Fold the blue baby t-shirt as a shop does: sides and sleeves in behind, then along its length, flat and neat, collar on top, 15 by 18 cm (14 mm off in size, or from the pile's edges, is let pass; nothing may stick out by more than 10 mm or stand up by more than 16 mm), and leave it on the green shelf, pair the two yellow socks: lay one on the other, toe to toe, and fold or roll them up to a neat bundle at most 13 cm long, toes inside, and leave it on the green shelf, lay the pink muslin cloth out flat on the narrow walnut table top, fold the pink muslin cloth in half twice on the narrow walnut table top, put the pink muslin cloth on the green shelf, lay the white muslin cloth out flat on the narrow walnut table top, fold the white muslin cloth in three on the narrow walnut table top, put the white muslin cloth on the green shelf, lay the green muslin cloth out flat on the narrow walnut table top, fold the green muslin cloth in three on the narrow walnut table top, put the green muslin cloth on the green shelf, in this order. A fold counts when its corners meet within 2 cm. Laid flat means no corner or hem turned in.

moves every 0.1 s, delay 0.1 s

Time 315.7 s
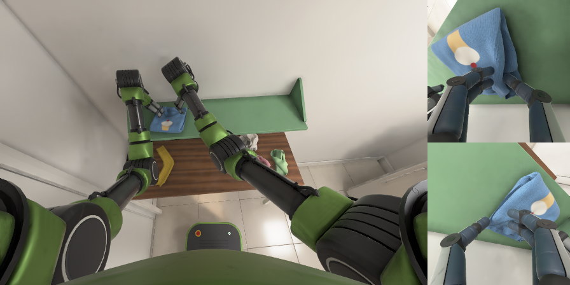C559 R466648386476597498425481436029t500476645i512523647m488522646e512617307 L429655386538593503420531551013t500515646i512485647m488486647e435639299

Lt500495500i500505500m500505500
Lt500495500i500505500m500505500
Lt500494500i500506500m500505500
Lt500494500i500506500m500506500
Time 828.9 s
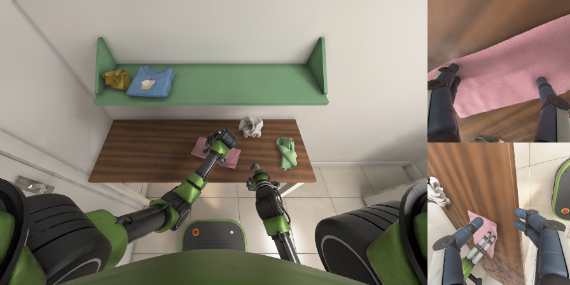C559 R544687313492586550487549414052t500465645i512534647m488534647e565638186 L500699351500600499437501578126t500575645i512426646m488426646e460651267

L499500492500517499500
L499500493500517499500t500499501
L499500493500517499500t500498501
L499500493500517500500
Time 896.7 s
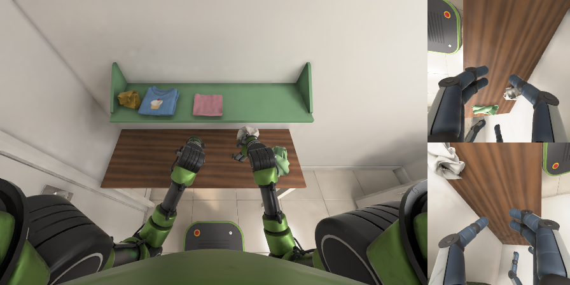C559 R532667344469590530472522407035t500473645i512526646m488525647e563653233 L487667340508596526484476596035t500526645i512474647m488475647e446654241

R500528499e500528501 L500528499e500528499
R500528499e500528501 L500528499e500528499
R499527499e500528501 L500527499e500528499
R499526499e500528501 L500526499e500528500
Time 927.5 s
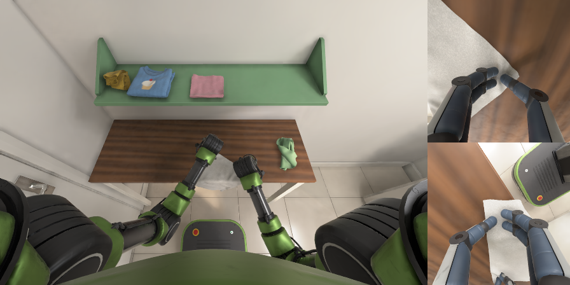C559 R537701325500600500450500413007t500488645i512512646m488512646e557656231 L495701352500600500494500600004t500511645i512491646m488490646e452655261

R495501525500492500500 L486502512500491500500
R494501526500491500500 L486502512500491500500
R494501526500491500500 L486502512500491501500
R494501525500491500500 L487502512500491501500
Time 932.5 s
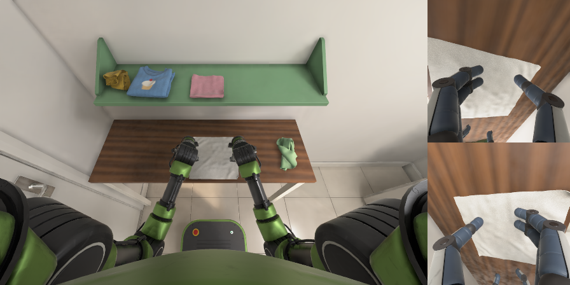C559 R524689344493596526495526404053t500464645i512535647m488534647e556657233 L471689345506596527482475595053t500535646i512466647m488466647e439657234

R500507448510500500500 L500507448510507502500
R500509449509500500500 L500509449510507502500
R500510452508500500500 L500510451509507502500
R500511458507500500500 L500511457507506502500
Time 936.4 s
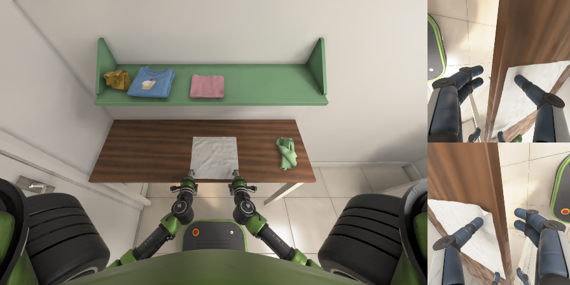C559 R524706314493586550495549413053t500464645i512535647m488534647e584646210 L471706315507586551495450586053t500536646i512466647m488466647e412646210

R501500500
R502500499
R503500497
R504499496
R506499494
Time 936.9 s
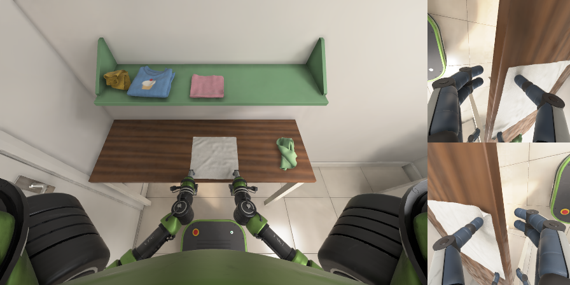C559 R525706314493587550495549413053t500464645i512535647m488534647e584645209 L471706315507586551495450586053t500536646i512466647m488466647e412646210

R507500493
R509500492
R510501491 Lt500499500
R511500491
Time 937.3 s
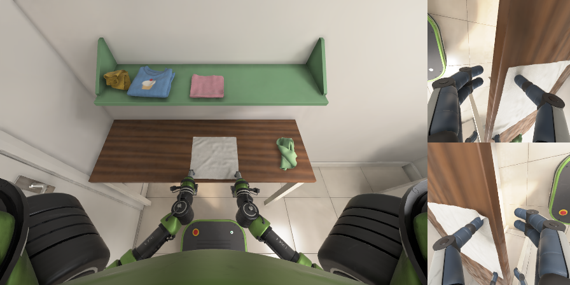C559 R527706311493587550495549413053t500464645i512535647m488534647e586644207 L471706315507586551495450586053t500536646i512466647m488466647e412646210

R511500490
R512500489
R511500489
R510499491 Lt500498500
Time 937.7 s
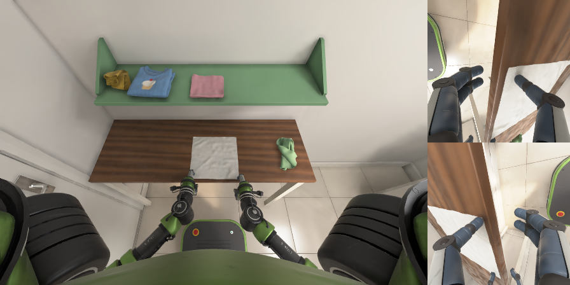C559 R531706308493587550495549413053t500464645i512535647m488534647e588641203 L471706315507586551495450586053t500536646i512466647m488466647e412646210

R508497494
R505492497
R503489499
R500487502
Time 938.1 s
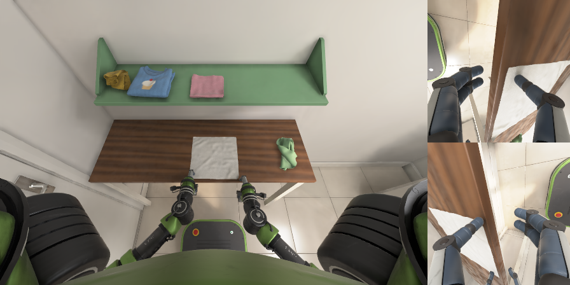C559 R533704306493587550495549413053t500464645i512535647m488534647e589639201 L471706315507586551495450586053t500536646i512466647m488466647e412646210

R497488505
R493490508
R490492510
R489494511
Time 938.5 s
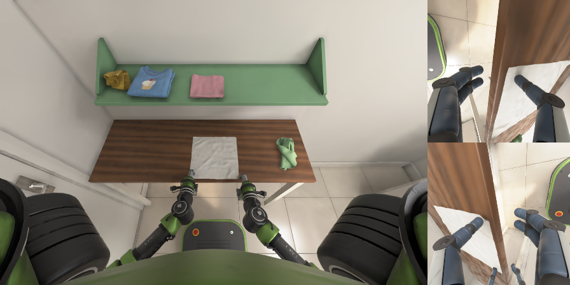C559 R531700308493586550495549413053t500464645i512535647m488534647e588640202 L471706315507586551495450586053t500536646i512466647m488466647e412646210

R489496511
R489498512
R490500511
R491502510 Lt500498500
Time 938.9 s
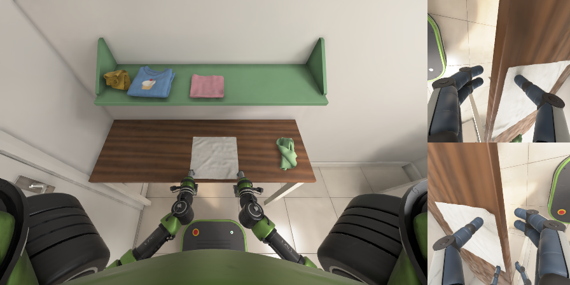C559 R528699312493587550495549413053t500464645i512535647m488534647e586643205 L471706315507586551495450586053t500536646i512466647m488466647e412646210

R492503509
R493504507
R494503506
R495503505 Lt500497500
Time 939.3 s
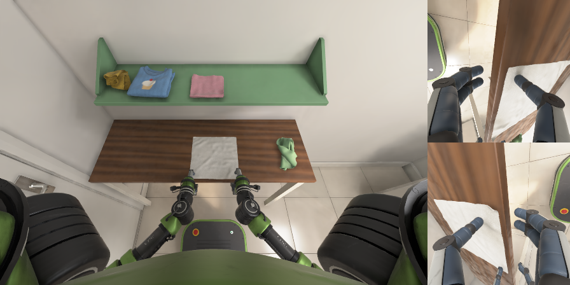C559 R525701314493587550495549413053t500464645i512535647m488534647e584645208 L471706315507586551495450586053t500536646i512466647m488466647e412646210

hold
R498502502
R499501501
hold
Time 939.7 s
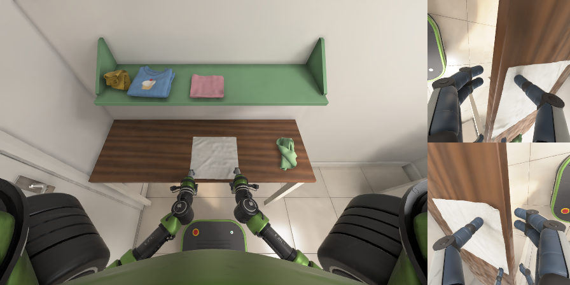C559 R525701315493587550495549413053t500464645i512535647m488534647e583645209 L471706315507586551495450586053t500535646i512466647m488466647e412646210

hold
L500500500
R500500499 L500499500
R500501498 L500496499
R501502498 L500494499
R501502497 L500492499t500499500
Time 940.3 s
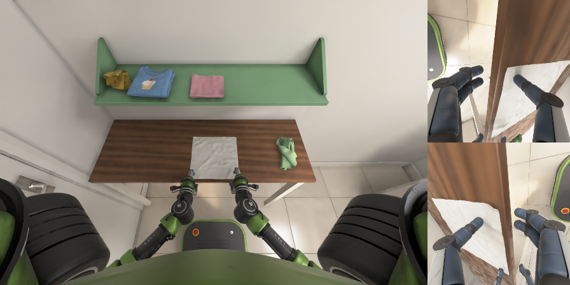C559 R525701315493587550495549413053t500464645i512535647m488534647e583645208 L471705315507586550495450586051t500533646i512466647m488466647e412646210

R501502497 L500491499t500502500
L500492499
R501501498 L500494499
hold
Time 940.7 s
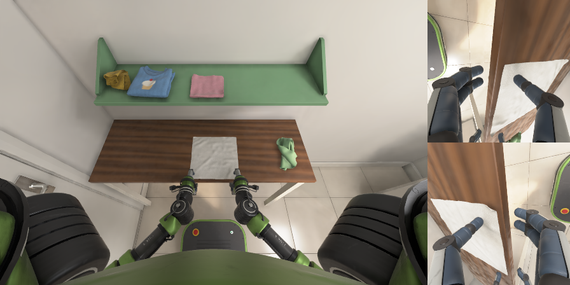C559 R525702314493587550495549413053t500464645i512535647m488534647e584645208 L471703314507586550495450587052t500535646i512466647m488466647e411645209

hold
L500499500
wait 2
R500501500 L500501500
R501503500 L500502500
R501505501 L499505500
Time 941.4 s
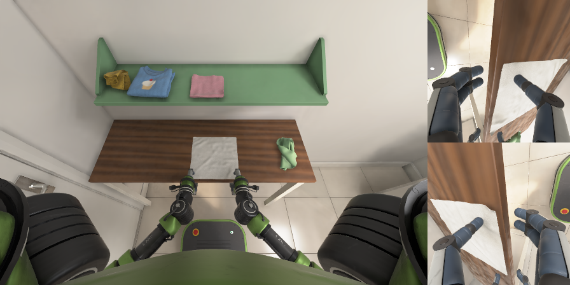C559 R525702314493587550495549413053t500464645i512535647m488534647e584645208 L471702314507586550495450587052t500535646i512466647m488466647e411645209

R501507501 L499507500
R500508501 L499508500
R500508500 L500508500
R500507500 L500507500
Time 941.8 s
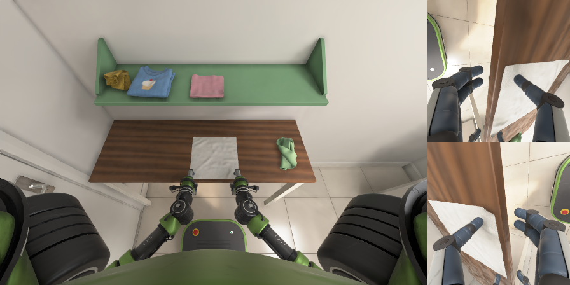C559 R525705314493587550495549413053t500464645i512535647m488534647e583645208 L471705314507586550495450587052t500535646i512466647m488466647e411645209

R500506500 L500506499
hold
hold
hold
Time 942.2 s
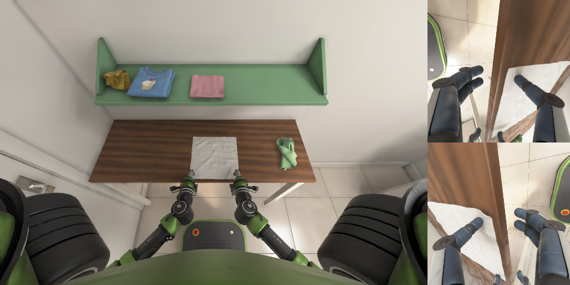C559 R525706314493586550495550413053t500464645i512535647m488534647e583645209 L471706314507586550495450586053t500536646i512466647m488466647e411645209

hold
R500501499
R500501497t500501500 L500501498
R500501495 L500501496t500499500
R500500494 L500501493
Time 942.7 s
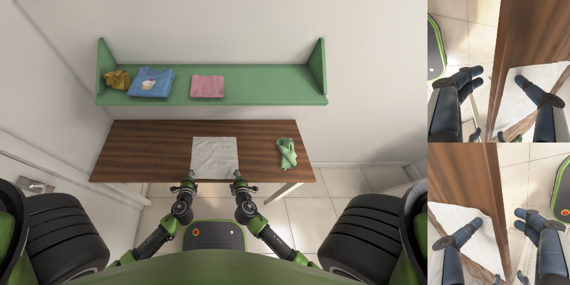C559 R525706314493586550495550413054t500463645i512535647m488534647e584645209 L471706314507586550495450586054t500537646i512466647m488466647e411645210

R500500491t500502500 L500501491t500498500
R500500489 L499501489
R500500487 L499501487t500497500
R501501487t500502500 L499501487
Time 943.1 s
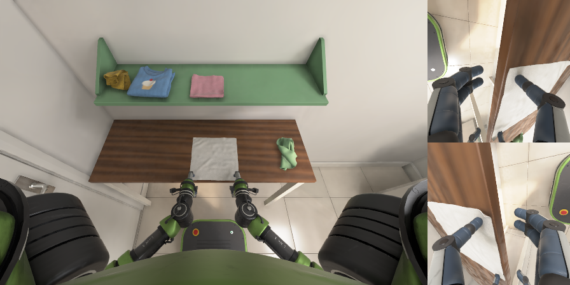C559 R525706311493586550495550413053t500464646i512535647m488534647e587644209 L471706311507586550495450586054t500537646i512466647m488466647e408644210

R500501488t500502500 L500501488
R500501490 L500501489
R500501493t500503500 L500501491
R500501495 Lt500497500
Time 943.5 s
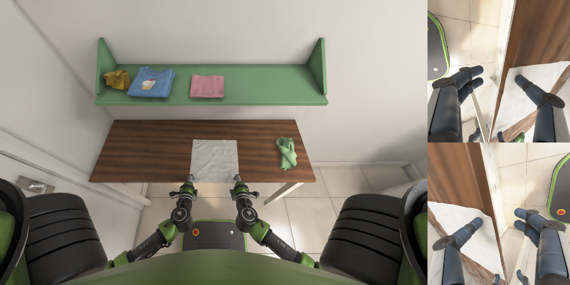C559 R525706308493586550495550413053t500464646i512535647m488534647e591643211 L471706308507586551495450586054t500536646i512466647m488466647e404643212

L499501496
R500501498 Lt500496500
Lt500496499
hold
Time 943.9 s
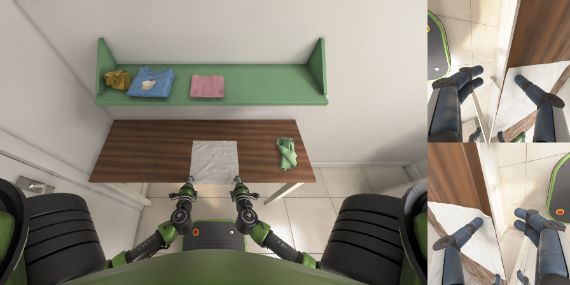C559 R525706307493586550495550413053t500464646i512535647m488534647e592643211 L471706307507586551495450586053t500535645i512466647m488466647e403643212

R500501500500500500500t500503500
hold
Lt500498500
Rt500506500i500496500m500496500 Lt500495500i500505500m500505500
R500501500501500500500i500495500m500495500 L500501500500500500500
R501500500502500500500t500501500i500495500m500495500 L499501500502500500500t500500501i500506500m500506500
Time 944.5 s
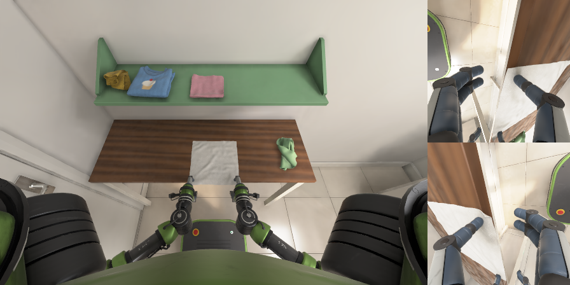C559 R525706307493586551495550414049t500466646i512532647m488532647e592643211 L471706307507586551495450586048t500534645i512468647m488468647e403643212

R502500500504500500500t500499500i500495500m500495500 L498501500504500500500t500499500i500501499m500501499
R502500500506501500500t500505499i500497499m500497499 L497500500507500500500t500493499i500505499m500505499
R502499501510501500500t500513497i500492498m500492498 L497499501509499500500t500496500i500503500m500503500
R502498501512501500500t500505500i500498500m500499500 L497498501512499500500t500495500
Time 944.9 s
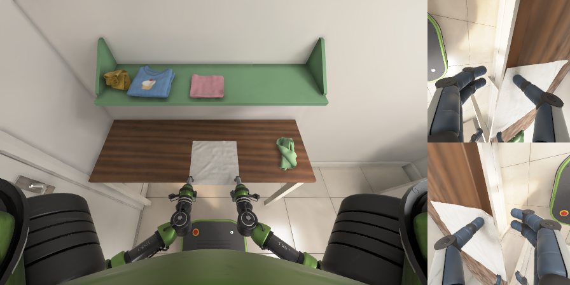C559 R526706307493583556494555417040t500470645i512527646m488526646e594642213 L470706307507583556495444583040t500530645i512473646m488473646e401642213

R501499501515500500500t500502500i500498500m500498500 L498499501515499500500t500496500i500503500m500503500
R501500501517500500500t500498501i500502501m500502501 L499500500517500500500t500488497i500509498m500509498
R500500500518500500500 L500501500518500500500t500499500i500499500m500499500
R500500500518501500500 L500501500518500500500i500498500m500498500
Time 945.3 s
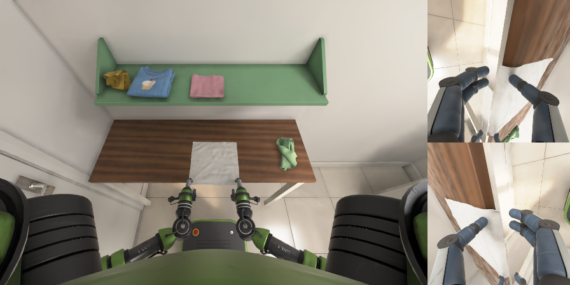C559 R526706307494572569494569428036t500472645i512526646m488526646e598642219 L469705307506572569494431572027t500522644i512478646m488478646e397642220

R499501500518501500500 L500501500518499500500
R499501502519501500500 L500501501518499499500
R499501508518500500500 L501500508518499499500
R499499514517500500500 L501499515517500500500
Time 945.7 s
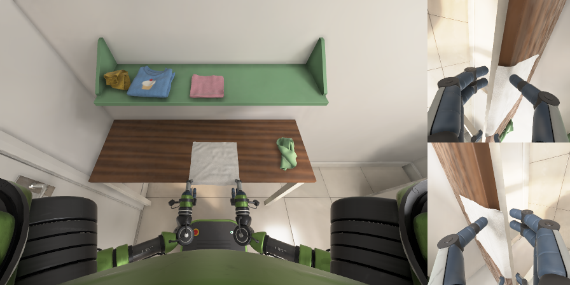C559 R526705309494555583493583445037t500472645i512526647m488526647e598644226 L469705309506555583493417555036t500527645i512474646m488474646e397644227

R500495514512500500500 L501495515513500500500
R500490510508500500500 L500491510
R500487505 L500487504504500500500
R500487501 L500487501
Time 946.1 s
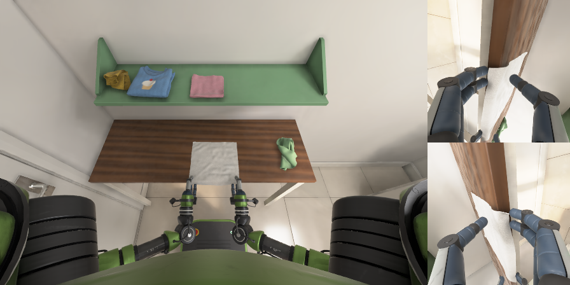C559 R526702312494547588493588453037t500472645i512526647m488526647e594646224 L470702312506547588493412547036t500527645i512474646m488474646e401646224

R501489500 L499489500
R500492499 L500492499
L500495499
R500498499
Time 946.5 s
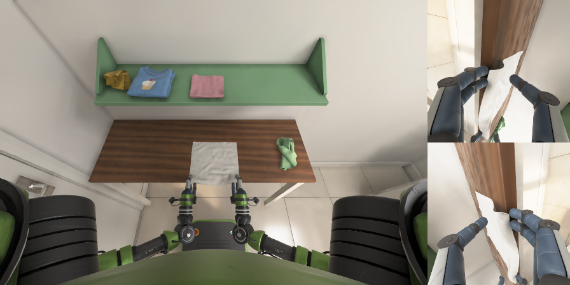C559 R526700312494547588493588453037t500472645i512526647m488526647e595645223 L469700312506547588493412547036t500527645i512474646m488474646e400645224

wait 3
R500500499 L500501499
R500501498 L500501498
R500503497501500500500 L500503497501500500500
R500505496502500500500 L500504496
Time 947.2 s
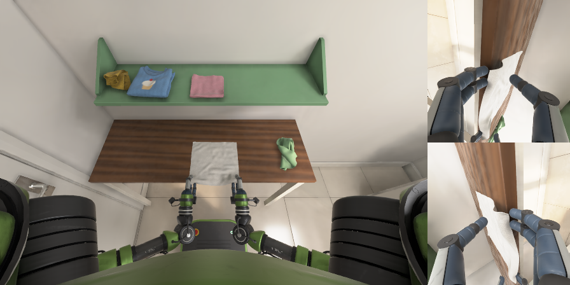C559 R526700312494547588493588453037t500472645i512526647m488526647e595645224 L469700312506547588493412547036t500527645i512474646m488474646e400645225

R500507497 L500507497502500500500
R500508498503500500500 L500508498503500500500
R500510499504501500500 L500510499504500500500
R500510499504501500500 L500510500504500500500
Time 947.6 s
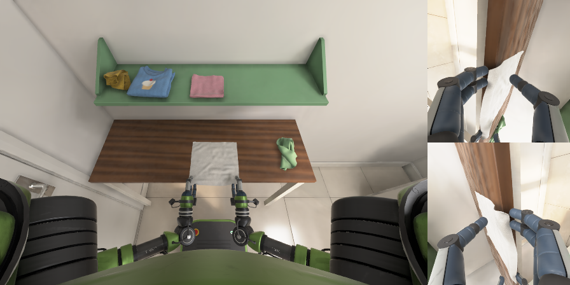C559 R526702311494545589493589455037t500472645i512526647m488526647e595646226 L469702311506545589493411545036t500527645i512474646m488474646e401646227

R499510501505500500500 L500510501505500500500
R500508502505500500500 L500508502505499500500
R500506502505500500500 L500506502505499500500
R500504502 L500504502
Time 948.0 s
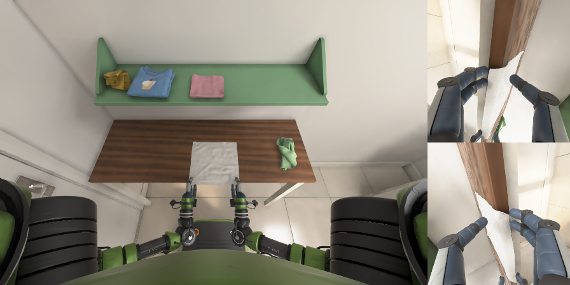C559 R526705311495540592493591460037t500472645i512526647m488526647e592648227 L469705311506540592493409540036t500527645i512474646m488474646e404648228

R500502501502500500500 L500502501502500500500
hold
hold
hold
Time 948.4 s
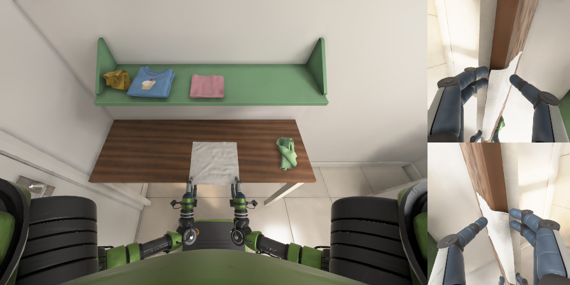C559 R526706312495537593493592462037t500472645i512526647m488526647e590648227 L469706312506537593493408538036t500527645i512474646m488474646e405648228

hold
R499499500 L500499500
R498498500 L500498500
R497496501 L500497500
R498495500 L500495500
R499494499499500500500 L500494499499500500500
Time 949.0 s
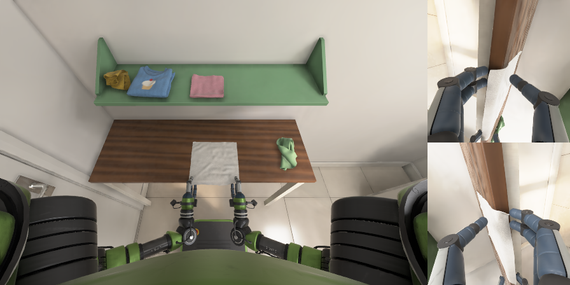C559 R526705312495537593493592462037t500472645i512526647m488526647e590648228 L469705312506537593493408538036t500527645i512474646m488474646e404648228

R500492498498500500500 L500492498498500500500
R500491497497500500500 L500491497497500500500
R499490497496500500500 L500490496496500500500
R500490496495500500500 L500490497495500500500
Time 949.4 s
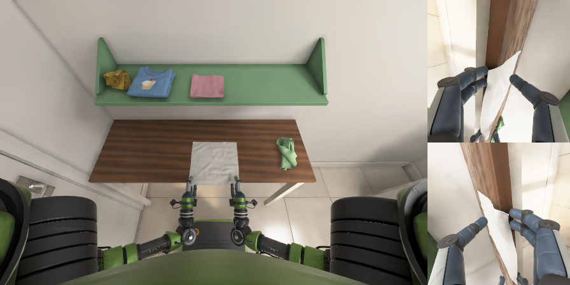C559 R525702311495541591493591459037t500472645i512526647m488526647e593647227 L469702311506541591493409541036t500527645i512474646m488474646e402647227

R500491497495500500500 L500491498495500500500
R500493499495500500500 L500493499495501500500
R500495501496500500500 L500495501496501500500
R501497503497500500500 L500497503497500500500
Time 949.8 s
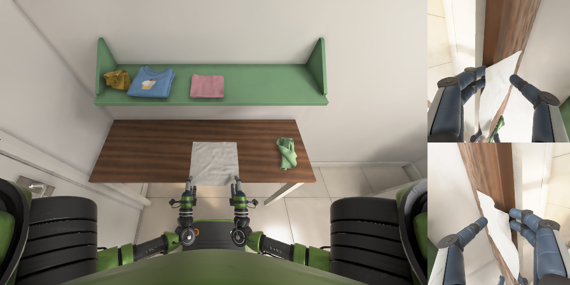C559 R525700311495545589493589455037t500472645i512526647m488526647e595646227 L469700311506545589493411546036t500527645i512474646m488474646e399645226

R500498504 L500498504
L500499503499500500500
hold
R500500501
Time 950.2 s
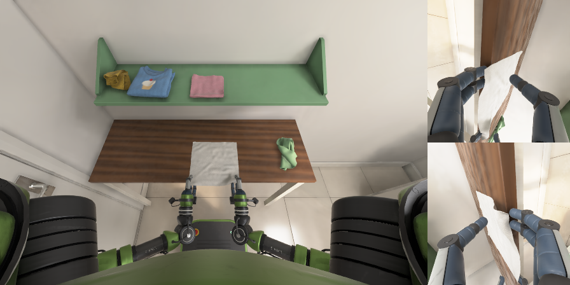C559 R526700312495546588493588453037t500472645i512526647m488526647e595645225 L469700312506547588493412547036t500527645i512474646m488474646e400645224

hold
L500500500
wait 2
R500501499 Lt500496500i500504500m500504500
R499502498 L500501499
R499505496501500500500 L500502498t500496500i500504500m500504500
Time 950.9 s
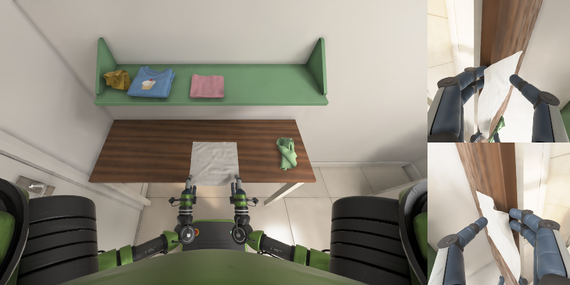C559 R526700312495546588493588453037t500472645i512526647m488526647e595646225 L469700312506547588493412547034t500526645i512475646m488475646e400645224

R497507495502500500500 L500503498t500496500i500504500m500504500
R494511495503500500500 L501504498t500496500i500504500m500504500
R491513496504500500500 L500504498t500496500i500504500m500504500
R486513497504500500500 L500504498t500496500i500504500m500504500
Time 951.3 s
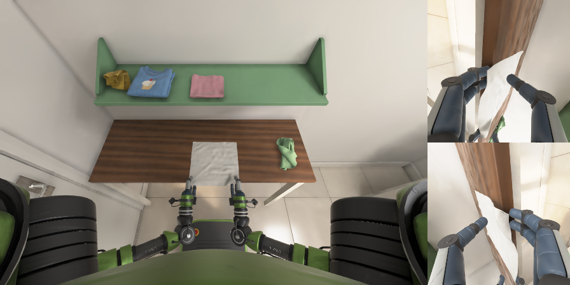C559 R524703311495544589493589455037t500472645i512526647m488526647e594647229 L470701311506547588493412547024t500521645i512480646m488480646e400645225

R482511498504500500500 L500503498t500496500i500504500m500504500
R479509500504500500500 L501503498t500496500i500504500m500504500
R477506501503500500500 L501503497t500496500i500504500m500504500
R476504502503500500500 L501503497t500496500i500504500m500504500
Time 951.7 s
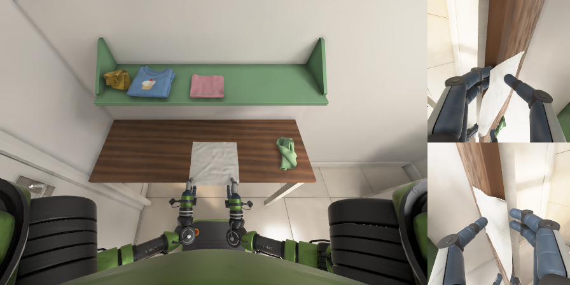C559 R519706310495540592493591460037t500472645i512526647m488526647e587650234 L470702311506547588493412547015t500516645i512484646m488484646e400646226

R476502502503500500500 L500503498t500496500i500504500m500504500
R477501503 L500503498t500496500i500504500m500504500
R479499503 L500504498t500496500i500504500m500504500
R483498502 L501504497t500496500i500504500m500504500
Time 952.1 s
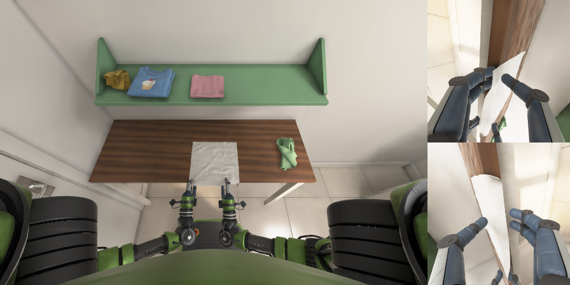C559 R511707311495537593493592462037t500472645i512526647m488526647e581653236 L470703310506547588493412547006t500512645i512489646m488488646e400646227

R485497502 Lt500496500i500504500m500504500
R489498501 L500502498t500496500i500504500m500504500
R492498501 L500502499t500496500i500504500m500505500
Lt500495500i500505500m500505500
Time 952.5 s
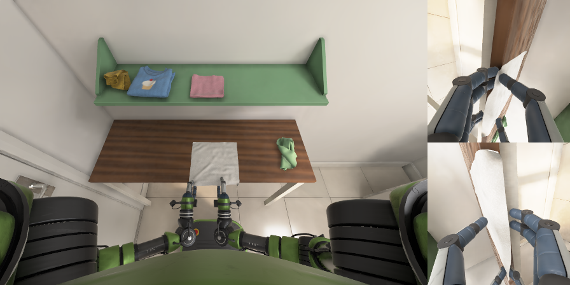C559 R507706312495537593493592463037t500472645i512526647m488526647e578654237 L470704310506547588493412547000t500507645i512493647m488493646e400646228

Lt500495500i500505500m500505500
Lt500499500i500506500m500505500
L500501500t500494497i500506497m500505498
Lt500484492i500513493m500512494
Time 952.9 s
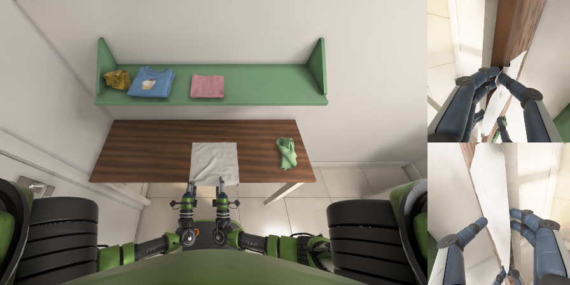C559 R506706312495537593493592463037t500472645i512526647m488526647e578654237 L470704310506546588493412547000t500508647i512494648m488496648e400646229

Lt500476487i500519490m500517491
Lt500474485i500521489m500519490
hold
R500499500
R500497500 Li500520490
R500495500
R500493500
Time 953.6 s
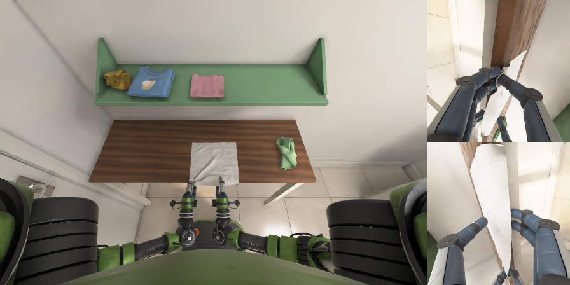C559 R506705312495537593493592463037t500472645i512526647m488526647e578654237 L470704309506546588493412547000t500505645i512495647m488497646e400646229

R501491500498500500500
R503489500496500500500
R506488500494500500500
R509487501493500500500
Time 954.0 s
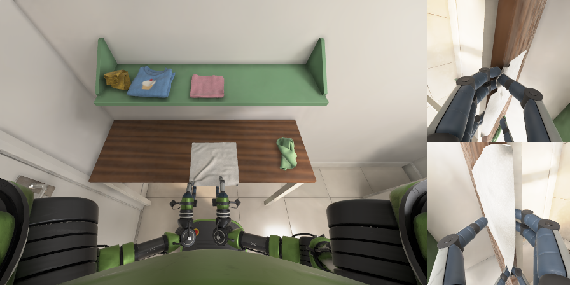C559 R506703312495540592493591460037t500472645i512526647m488526647e581653236 L470704309506546588493412547000t500505645i512495647m488497646e400646229

R512490501494500500500
R513493501496500500500
R515497500
R516498500498500500500
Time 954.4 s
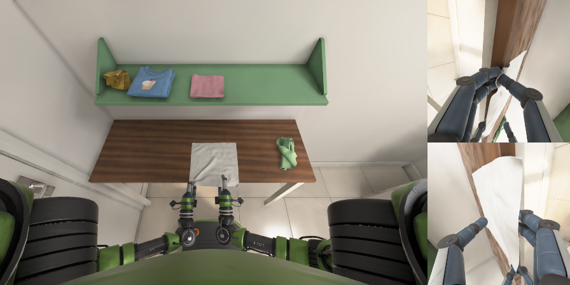C559 R510700312495545589493589454037t500472645i512526647m488526647e586651234 L470704309506546588493412547000t500505645i512495647m488497646e400646229

R518499500
R518499501
R518500501
R518500500
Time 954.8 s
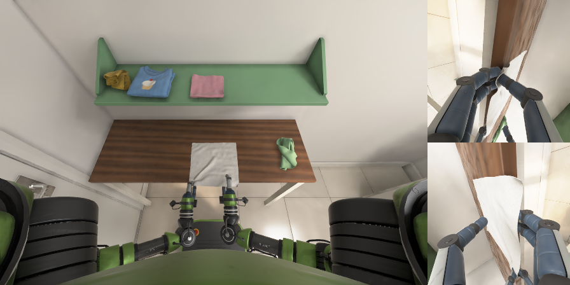C559 R515700312495547588493588453037t500472645i512526647m488526647e590649231 L470704309506546588493412547000t500505645i512495647m488497646e400646229

R517500500
R517500500
R516500500
R515500500
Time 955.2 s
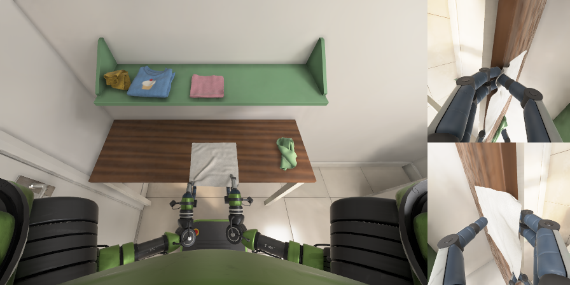C559 R521700313495547588493588453037t500472645i512526647m488526647e593647227 L470704309506546588493412547000t500505645i512495647m488497646e400646229

R513500500
R510500500
R508500500
R506500500
